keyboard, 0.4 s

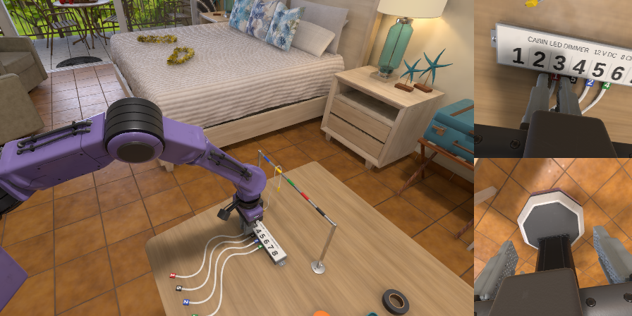R -213 528 -11, 0 100 0, -15 0 -99, 94. L 35 685 504, 0 100 0, 49 0 -87, 14. Base. Camera 715, 1 63 78, 100 -1 0

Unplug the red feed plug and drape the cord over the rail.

L> f10 s1
